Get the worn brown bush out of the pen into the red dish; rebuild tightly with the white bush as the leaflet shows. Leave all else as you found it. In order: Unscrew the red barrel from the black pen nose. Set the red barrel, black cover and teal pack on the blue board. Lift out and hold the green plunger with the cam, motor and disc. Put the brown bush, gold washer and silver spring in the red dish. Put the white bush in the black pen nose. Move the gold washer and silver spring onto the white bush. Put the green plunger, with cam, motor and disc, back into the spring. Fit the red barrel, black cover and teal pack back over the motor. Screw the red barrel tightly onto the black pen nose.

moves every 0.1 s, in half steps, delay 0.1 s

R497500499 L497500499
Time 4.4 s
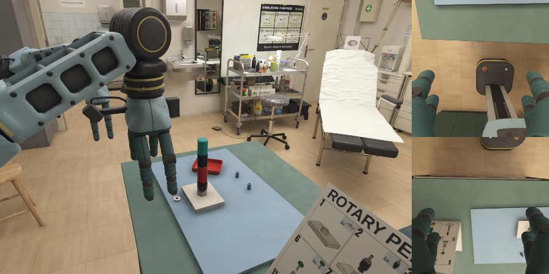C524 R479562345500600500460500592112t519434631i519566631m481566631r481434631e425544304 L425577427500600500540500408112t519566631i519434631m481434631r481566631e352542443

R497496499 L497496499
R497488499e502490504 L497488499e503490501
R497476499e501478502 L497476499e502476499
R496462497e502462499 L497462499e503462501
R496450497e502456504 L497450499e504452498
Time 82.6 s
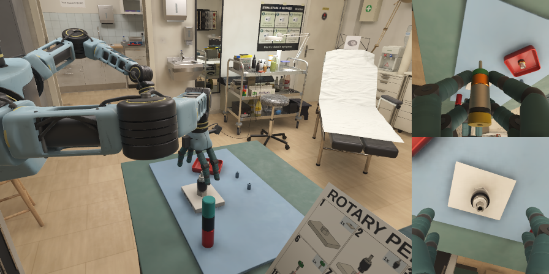C524 R497607417499600500567500426112t519434631i519566631m481566631r481434631e478542343 L461596465534586463575499567016t519516630i519484631m481494629r481506629e375525514

R499470512508498494500t500512500i500488500r500512500
R504466538514496488500t500511500i500489500m500488500r500511500
R511470569520494483500t500511500i500489500m500488500r500511500e499486532
R518480599523492479500t500512500i500489500m500488500r500511500
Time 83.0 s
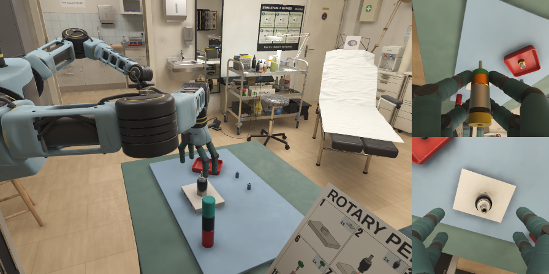C524 R498602423505600507568501427084t519450631i519551631m481550631r481449631e478540345 L461596465534586463575499567016t519516630i519484631m481494629r481506630e375525514

R522488615526492477500t500511500i500489500m500488500r500511500
R522492624526492477500t500511500i500489500m500488500r500511500
R521494627528492476500t500512500i500489500m500488500r500511500
R520498625529492473500t500512500i500489500m500488500r500511500
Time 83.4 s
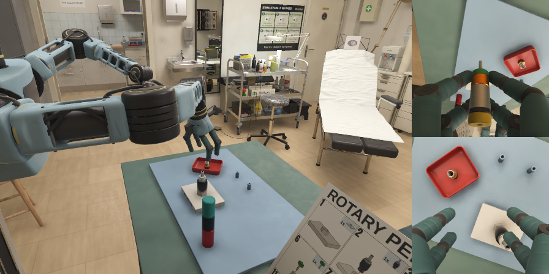C524 R501601441515597519571502430061t519462631i519540632m481538631r481460631e478540353 L462596465534586463575499567016t519516630i519484631m481494629r481506630e375525513

R521506622531490473500t500512500i500489500m500488500r500512500
R517528611532490470500t500507500i500488500m500489500r500512500
R514554596532490467500t500506500i500493500m500495500r500507500
R509578568532492467500t500504500i500494500m500495500r500506500
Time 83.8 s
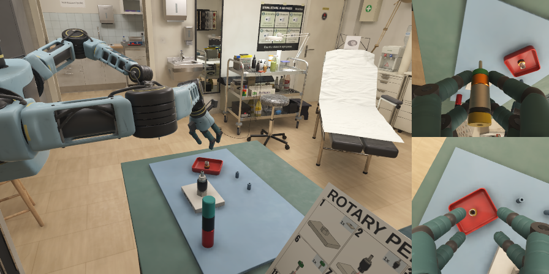C524 R505603461528589535575502434036t519475631i519527632m481525631r481473632e475543366 L461596465534586463575499567016t519516630i519484631m481494629r481506630e375525514

R503588539528492472500t500503499i500496499m500496499r500504499
R497578515521494480500t500506498i500491497m500490497r500509497
R495560503514496488500t500501500i500498500m500499500r500502500
R495536498
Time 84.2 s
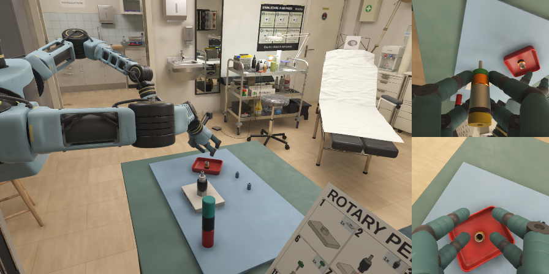C524 R507616469539578548578500437024t519480630i519521630m481519630r481480630e474551369 L461596465534586463575499567016t519516630i519484631m481494629r481506630e375525514

Ri500502501r500498501
Rt500499500
Rt500499500
hold
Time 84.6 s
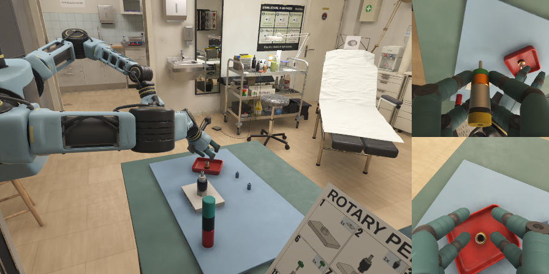C524 R506620469540577550578500438027t519479631i519522631m481521631r481479631e474554369 L461596465534586463575499567016t519516630i519484631m481494629r481506630e375525514

hold
R500510496500498500500
R500520496
R498532496
R498538496
R496536497
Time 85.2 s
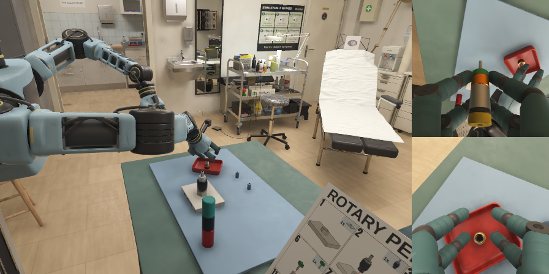C524 R507622469539577550579500438027t519478631i519522631m481521631r481479631e474555369 L461596465534586463575499567016t519516630i519484631m481494629r481506630e375525514

R498530496
R498518496
hold
hold
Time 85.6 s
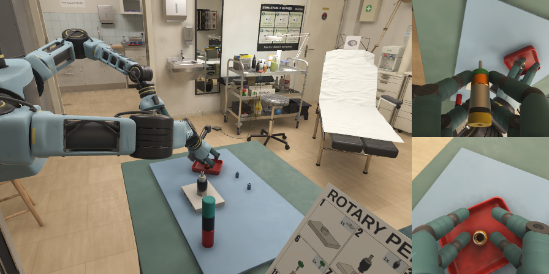C524 R506628469539577550579500438027t519478631i519522631m481521631r481478631e473559370 L461596465534586463575499567016t519516630i519484631m481494629r481506630e375525514

hold
Rt500505500i500495500m500495500r500505500
hold
Rt500505500i500495500m500495500r500505500
Rt500505500i500495500m500495500r500505500
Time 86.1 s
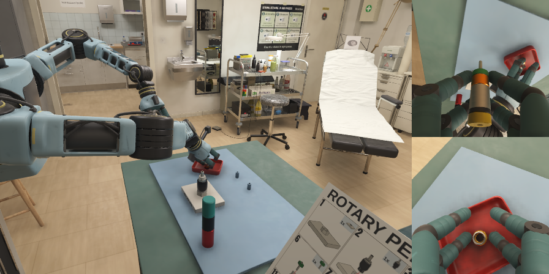C524 R506628469539577551579500438021t519482631i519519631m481518631r481481631e473559370 L461596465534586463575499567016t519516630i519484631m481494629r481506630e375525514

Rt500505500i500495500m500499500r500501500
Rt500505500i500495500
Rt500505500i500495500
R499500498t500505500i500495500
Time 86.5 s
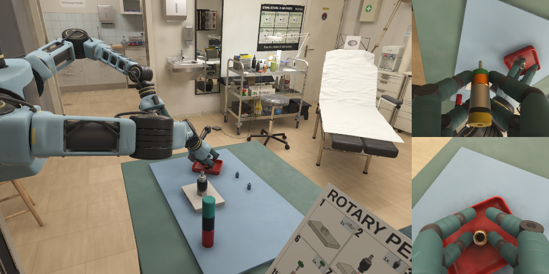C524 R506628469539577551579500438008t519488631i519513631m481517632r481482632e473559370 L461596465534586463575499567016t519516630i519484631m481494629r481506630e375525514

Rt500505500i500495500
Rt500505500i500495500
Rt500504500i500495500
Rt500501499i500497499m500495499r500505499
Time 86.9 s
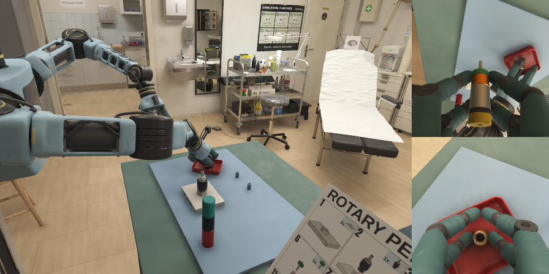C524 R507628469539577551579500438000t519494631i519508632m481517632r481482631e473559370 L461596465534586463575499567016t519516630i519484631m481494629r481506630e375525514

R498494496i500498498
R498486496t500502499i500496498m500493499r500506499
R495476494t500503499m500494498
R491470487
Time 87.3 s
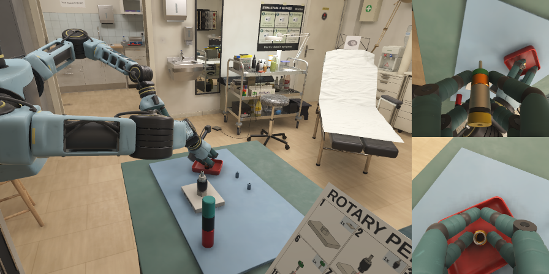C524 R506627469539577550579500438000t519494631i519507631m481516632r481483632e473558370 L461596465534586463575499567016t519516630i519484631m481494629r481506630e375525514

R486472482r500506498
R485478481
R488486486m500496499
R493492490e503490496
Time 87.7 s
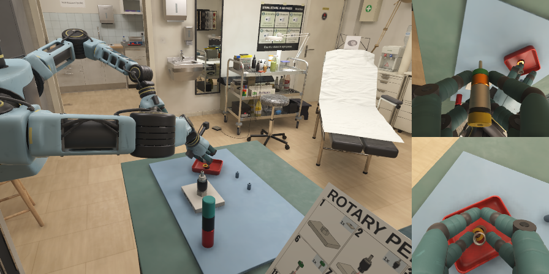C524 R504623466540577551579500438000t519494631i519507631m481514631r481485631e475555366 L461596465534586463575499567016t519516630i519484631m481494629r481506630e375525514

hold
hold
hold
R501496502
R502494508
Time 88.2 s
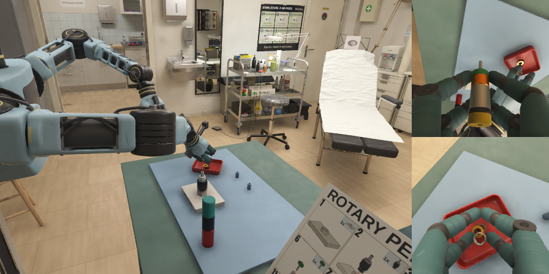C524 R504623466539577551579500438000t519494631i519507631m481515631r481485631e475554366 L461596465534586463575499567016t519516630i519484631m481494629r481506630e375525514

R505498513
R505506513
R502512508
R501514502
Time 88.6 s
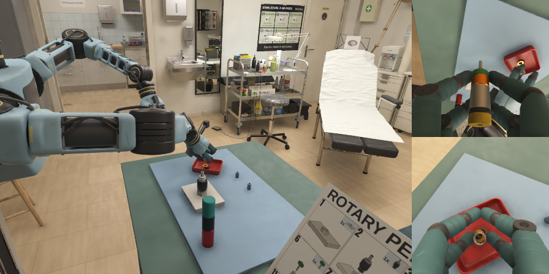C524 R505623468539577550579500438000t519494631i519507631m481515631r481485631e474555368 L461596465534586463575499567016t519516630i519484631m481494629r481506630e375525514

hold
hold
R498500496
hold
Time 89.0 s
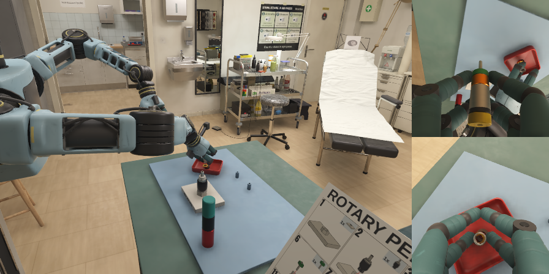C524 R505625469539577551579500438000t519494631i519507631m481515631r481485631e474556369 L461596465534586463575499567016t519516630i519484631m481494629r481506630e375525514

hold
R499504498
R497510499
R496512497
R496512497
hold
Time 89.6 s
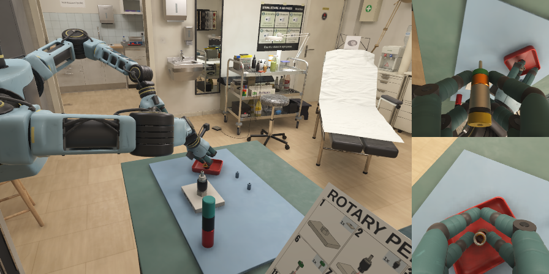C524 R505626469539577550579500438000t519494631i519507631m481515631r481485631e473557370 L461596465534586463575499567016t519516630i519484631m481494629r481506630e375525514

hold
hold
hold
hold
R496502497
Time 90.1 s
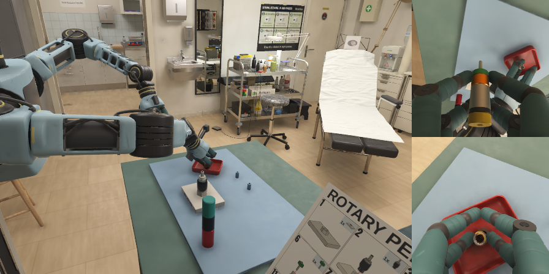C524 R505627469539577551579500438000t519494631i519507631m481515631r481485631e473557370 L461596465534586463575499567016t519516630i519484631m481494629r481506630e375525514

hold
R496502497
hold
hold
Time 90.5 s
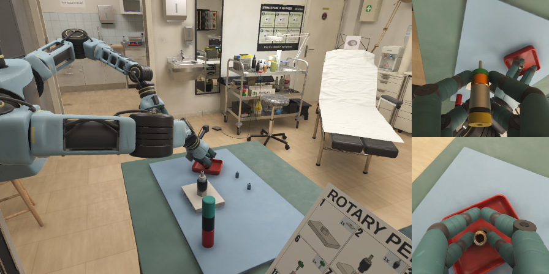C524 R505627469539577551579500438000t519494631i519507631m481515631r481485631e473557370 L461596465534586463575499567016t519516630i519484631m481494629r481506630e375525514

hold
hold
Rt500501500i500498499m500497499r500503499
Rt500494501i500505500m500501500r500498500
Rt500486500i500513500m500506500r500494500
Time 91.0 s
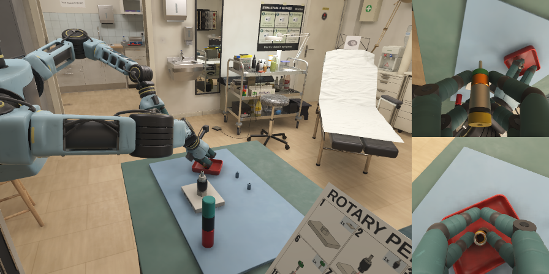C524 R505627469539577550579500438000t519494631i519507631m481515631r481485631e473557370 L461596465534586463575499567016t519516630i519484631m481494629r481506630e375525514

Rt500484500i500515500m500507500r500492500
Rm500507500r500493500
Rt500495500m500504500r500496500
hold
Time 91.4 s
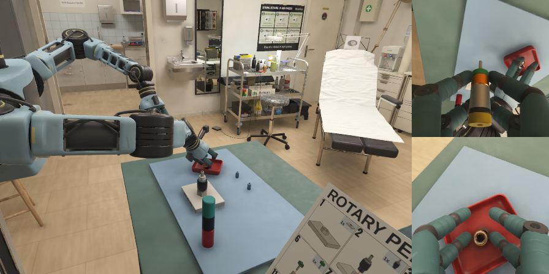C524 R505628469539577550579500438025t519479631i519520631m481521631r481479631e473558370 L461596465534586463575499567016t519516630i519484631m481494629r481506630e375525514

hold
R499494498
R499486498
R498472496
R498458496
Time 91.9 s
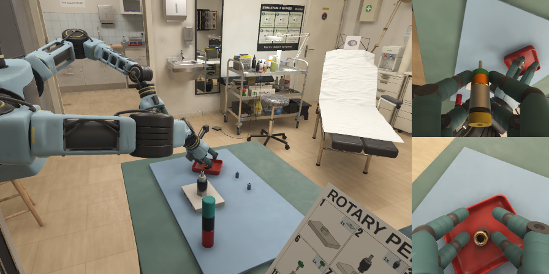C524 R505627469539577551579500438029t519478631i519523631m481523631r481477631e474557370 L461596465534586463575499567016t519516630i519484631m481494629r481506630e375525514

R498454496
R499460498
R499472498
hold
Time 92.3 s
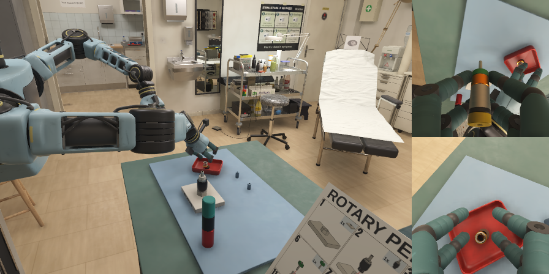C524 R505620469540577551579500439029t519478631i519523631m481523631r481477631e474554368 L461596465534586463575499567016t519516630i519484631m481494629r481506630e375525514

hold
hold
hold
R498512496
R498524496502500499500
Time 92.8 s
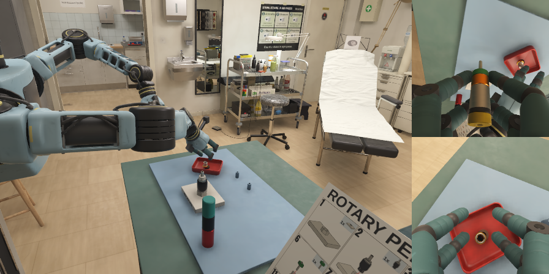C524 R505619469539577550579500438029t519478631i519523631m481523631r481477631e474553368 L461596465534586463575499567016t519516630i519484631m481494629r481506630e375525514

R496538497
R498542496
R498540496
R496534497
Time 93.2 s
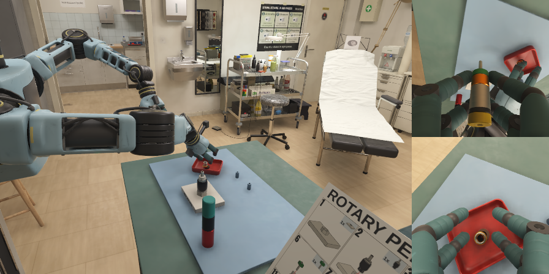C524 R505624469540576551579500438029t519478631i519523631m481523631r481477631e474556369 L461596465534586463575499567016t519516630i519484631m481494629r481506630e375525514

R498522496
hold
hold
hold
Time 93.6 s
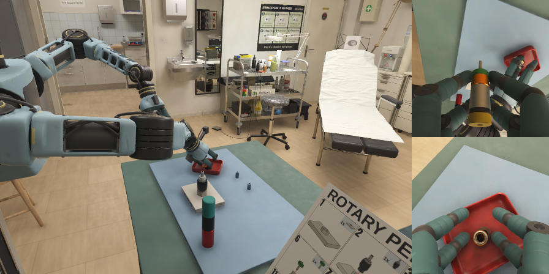C524 R505629469540576551579500438029t519478631i519523631m481523631r481477631e473559370 L461596465534586463575499567016t519516630i519484631m481494629r481506630e375525514

Rt500506500i500495500m500494500r500505500
hold
Rt500506500i500495500m500494500r500505500
Rt500506500i500495500m500494500r500505500
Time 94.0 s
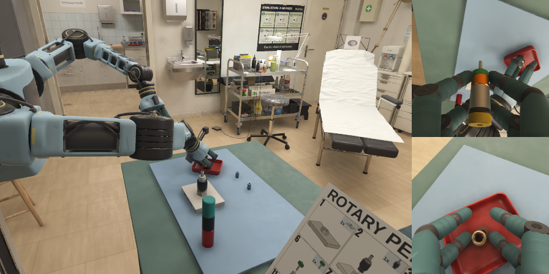C524 R505629469540576551579500438020t519483631i519519631m481519631r481481631e473559370 L461596465534586463575499567016t519516630i519484631m481494629r481506630e375525514

Rt500506500i500495500m500494500r500505500
Rt500506500i500495500m500499500r500501500
Rt500506500i500495500
Rt500506500i500495500r500500499
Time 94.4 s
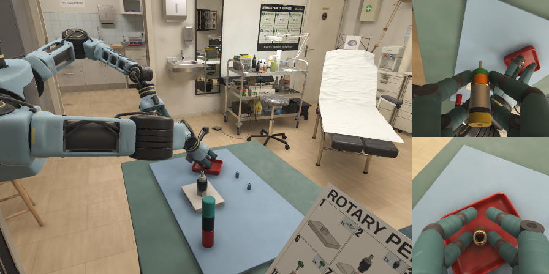C524 R505629469540576551579500438008t519489631i519514631m481516632r481482632e473559370 L461596465534586463575499567016t519516630i519484631m481494629r481506630e375525514

Rt500506500i500495500m500499499
Ri500495500
Ri500495500
Rm500498500
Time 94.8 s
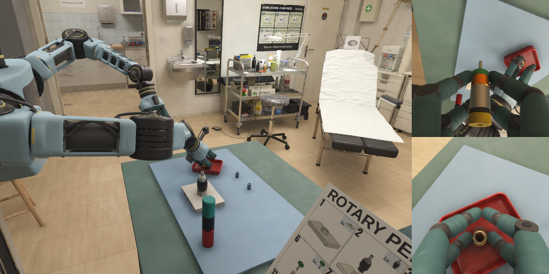C524 R505629469540576551579500438000t519495632i519509631m481517631r481482631e473559370 L461596465534586463575499567016t519516630i519484631m481494629r481506630e375525514

Rt500503498i500497498m500495498r500504499
R499490498i500497498
R498482496t500504498i500496498
R493472490m500496499r500504499
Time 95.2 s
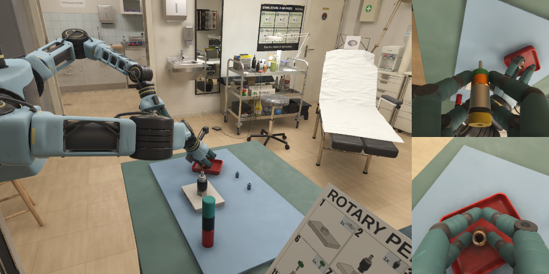C524 R505628469540576551579500438000t519496631i519509631m481515631r481482631e473559370 L461596465534586463575499567016t519516630i519484631m481494629r481506630e375525514

R487472484
R485476481
R486482482
R492488489
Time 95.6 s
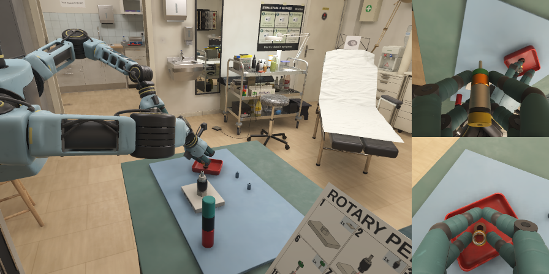C524 R503624467540576551579500438000t519496631i519509631m481515631r481482631e475556367 L461596465534586463575499567016t519516630i519484631m481494629r481506630e375525514

hold
hold
R498498496
Ri500497498
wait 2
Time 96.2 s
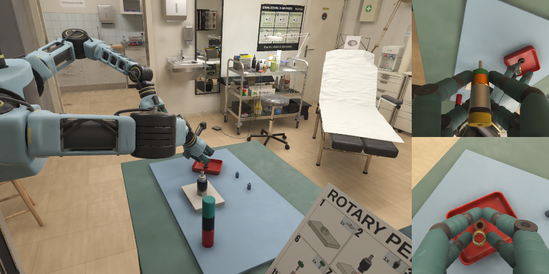C524 R502623466540576551579500438000t519496631i519509631m481515631r481482631e475555365 L461596465534586463575499567016t519516630i519484631m481494629r481506630e375525514

R499486498t500502499
R499472498
R498446496e504466495
R497426495
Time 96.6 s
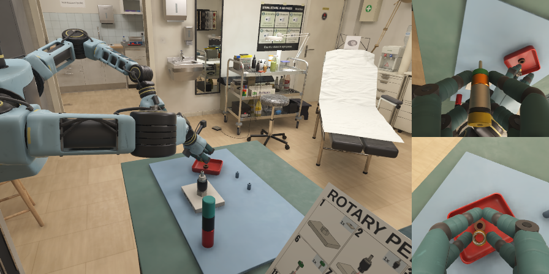C524 R502621466540576551579500439000t519496631i519509631m481515631r481482631e475554365 L461596465534586463575499567016t519516630i519484631m481494629r481506630e375525514

R498404483
R498394467
R500398439
R498414415
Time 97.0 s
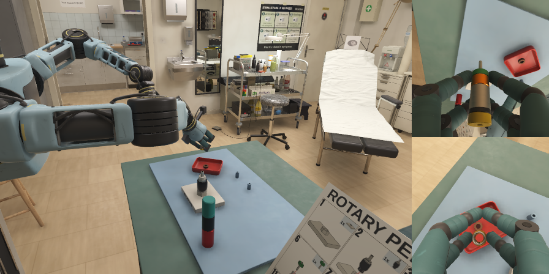C524 R502605463540576551579500438000t519496631i519509631m481515631r481482631e477546361 L461596465534586463575500567016t519516630i519484631m481494629r481506630e375525514

R499440394
R500464380
R501482373
R500496371e483496378
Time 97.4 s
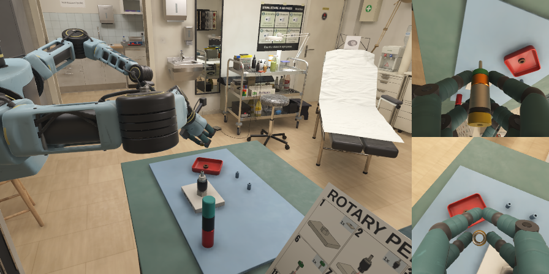C524 R502595443540576552579500439000t519496631i519509631m481515631r481482631e478540339 L461596465534586463575499567016t519516630i519484631m481494629r481506630e375525514

R499510378e476500386
R498526393
R498540427
R498550458
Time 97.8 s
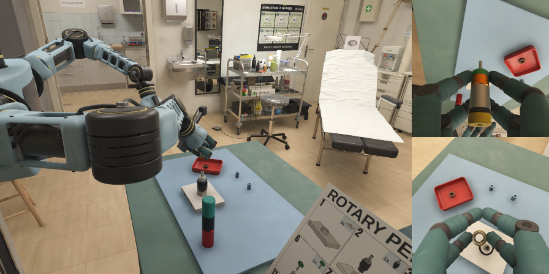C524 R502597426540576552579500439000t519496631i519509631m481515631r481482631e475540324 L461596465534586463575499567016t519516630i519484631m481494629r481506630e375525514

R498548483
R499538494
R496522497
Ri500497499
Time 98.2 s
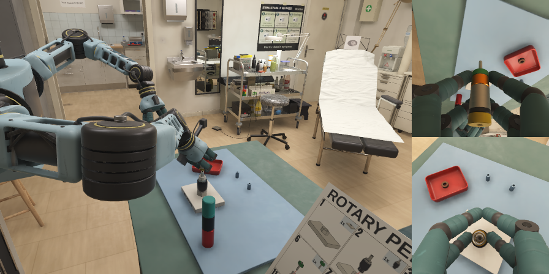C524 R503605423540576551579500438000t519496631i519509631m481515631r481482631e474544320 L462596465534586463575499567016t519516630i519484631m481494629r481506630e375525514

R496502497
hold
hold
hold
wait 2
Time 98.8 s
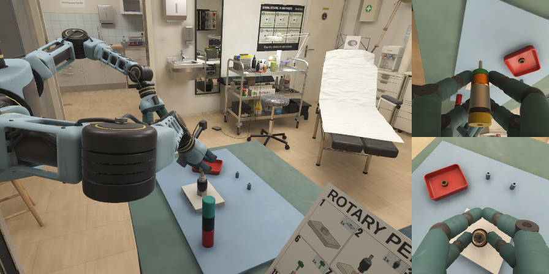C524 R502605422540576551579500438000t519496631i519509631m481515631r481482631e474544320 L461596465534586463575499567016t519516630i519484631m481494629r481506630e375525513

hold
R498498501
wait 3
R497504499
R497510499
hold
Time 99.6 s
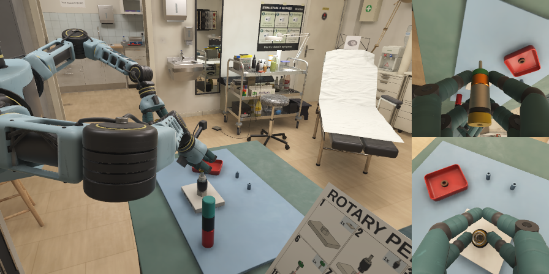C524 R502606423540576551579500438000t519496631i519509631m481515631r481482631e474544321 L462596465534586463575499567016t519516630i519484631m481494629r481506630e375525514

hold
hold
hold
hold
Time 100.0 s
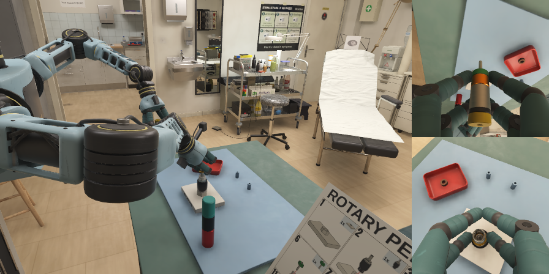C524 R502607423540576551579500438000t519496631i519509631m481515631r481482631e474545321 L462596465534586463575499567016t519516630i519484631m481494629r481506630e375525514

hold
R497496499
R499492498
hold
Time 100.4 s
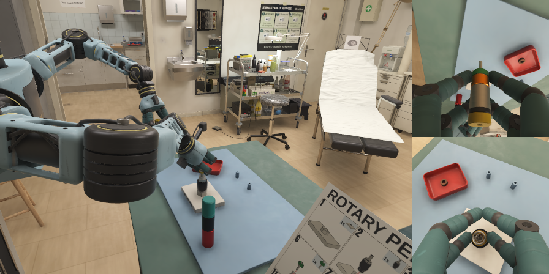C524 R502606423540576551579500438000t519496631i519509631m481515631r481482631e474544321 L462596465534586463575499567016t519516630i519484631m481494629r481506630e375525514

hold
R497496499
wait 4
R499504498
R499508498
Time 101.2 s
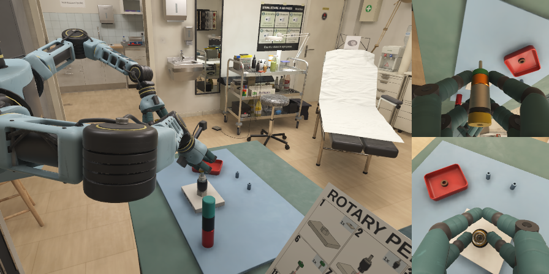C524 R502606423540576551579500438000t519496631i519509631m481515631r481482631e474544321 L462596465534586463575499567016t519516630i519484631m481494629r481506630e375525514

hold
hold
hold
hold
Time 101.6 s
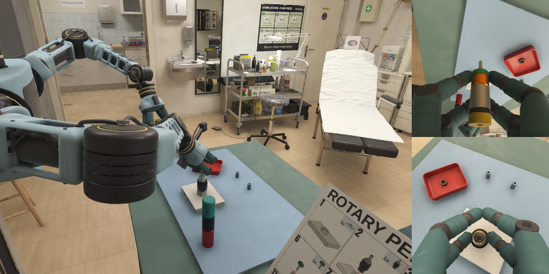C524 R502607423540576551579500438000t519496631i519509631m481515631r481482631e474545321 L462596465534586463575499567016t519516630i519484631m481494629r481506630e375525514

hold
R497500499
R497502499
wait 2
R496506497
R496512497
